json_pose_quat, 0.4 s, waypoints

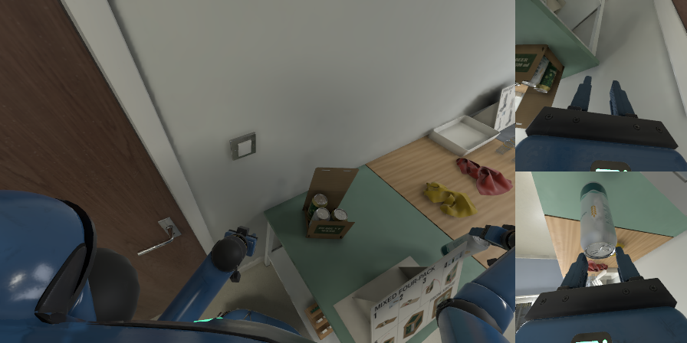R 603 -651 232, 54 -19 -82, 33 95 0, 51. L 370 139 226, 58 0 -82, 0 100 0, 36. Base. Camera 105 20 918, 62 19 -76, 29 -96 0
{"right": {"position": [0.603, -0.651, 0.232], "rotation": [0.295, 0.158, 0.941, -0.050], "gripper": 0.051}, "left": {"position": [0.370, 0.139, 0.226], "rotation": [0.302, 0.000, 0.953, 0.001], "gripper": 0.036}, "base": [0.000, 0.000, 0.000]}

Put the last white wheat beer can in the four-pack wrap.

{"right": {"position": [0.626, -0.574, 0.270], "rotation": [0.284, 0.310, 0.902, -0.098], "gripper": 0.041}, "left": {"position": [0.370, 0.141, 0.226], "rotation": [0.302, 0.000, 0.953, 0.000]}}
